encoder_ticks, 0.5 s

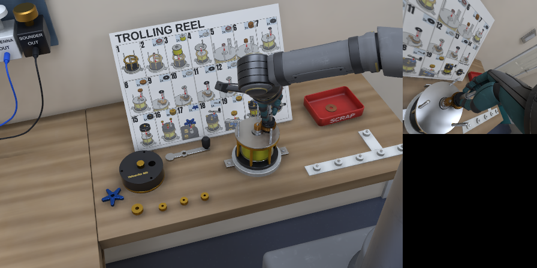R joints 43 57 82 114 -97 85 116, 490 66 962, 0 0 -100, 72 -70 0, 13, tips 13 26 104, 21 51 105, 5 53 105. Torso joints 578. Base. Camera -220 350 1658, 70 -13 -70, -23 -97 -6
2532,2697,2976,3341,948,3011,3363,13,13,26,104,21,51,105,5,53,105,578,0,0,2048

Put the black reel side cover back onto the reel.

2532,2697,2976,3341,948,3011,3363,27,13,20,104,21,59,105,6,59,105,578,0,0,2048
